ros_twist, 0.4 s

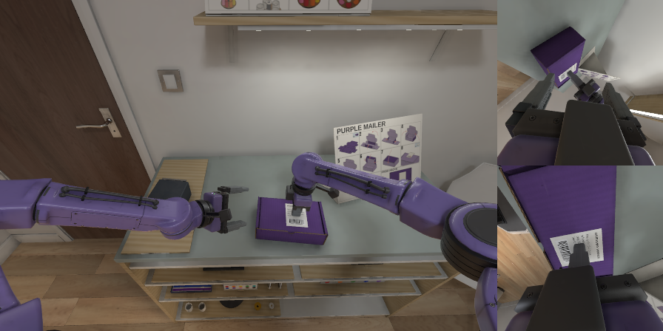R 582 -34 896, 3 0 -100, 99 14 3, 0. L 501 134 977, 69 -56 -47, 61 9 79, 94. Base. Head 14 41. Camera 132 20 1467, 74 19 -65, 24 -97 0

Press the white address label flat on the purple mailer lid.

right_twist: {linear: {x: -0.038, y: -0.007, z: 0.024}, angular: {x: 0.00, y: 0.00, z: 0.00}}
right_gripper: {position: 0.000}
left_twist: {linear: {x: 0.000, y: 0.000, z: 0.000}, angular: {x: 0.00, y: 0.00, z: 0.00}}
left_gripper: {position: 0.094}
cmd_vel: {linear: {x: 0.000, y: 0.000}, angular: {z: 0.000}}
head: {pan: 0.00, tilt: 0.00}
